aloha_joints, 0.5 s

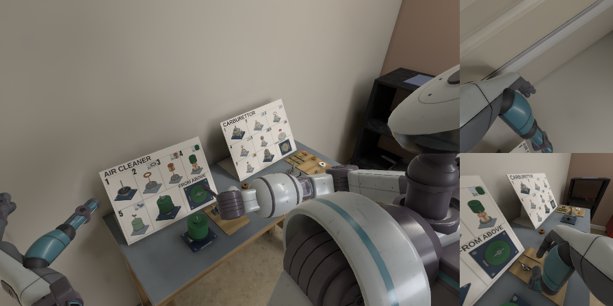R joints 70 4 -85 101 12 -113 149, 607 208 82, 43 29 -85, 54 -84 -2, 11, tips 24 36 134, 26 80 136, 9 55 93. L joints -4 29 91 141 75 -65 83, 274 625 562, 95 -31 6, -30 -95 -11, 119, tips 21 13 152, 30 -130 154, 6 -130 154. Torso joints 538. Base. Camera -160 453 914, 76 -29 -58, -36 -93 -1
[-0.070, 0.499, 1.590, 2.466, 1.302, -1.127, 1.441, 1.00, 0.021, 0.013, 0.152, 0.030, -0.130, 0.154, 0.006, -0.130, 0.154, 1.215, 0.070, -1.490, 1.758, 0.205, -1.979, 2.600, 0.09, 0.024, 0.036, 0.134, 0.026, 0.080, 0.136, 0.009, 0.055, 0.093, 0.538, 0.000, 0.000, 0.000]

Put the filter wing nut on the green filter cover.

[-0.070, 0.497, 1.590, 2.468, 1.302, -1.127, 1.440, 1.00, 0.021, 0.013, 0.152, 0.030, -0.130, 0.154, 0.006, -0.130, 0.154, 1.342, -0.021, -1.665, 1.578, 0.463, -2.004, 2.938, 0.06, 0.024, 0.039, 0.133, 0.026, 0.078, 0.136, 0.009, 0.054, 0.092, 0.539, 0.000, 0.000, 0.000]
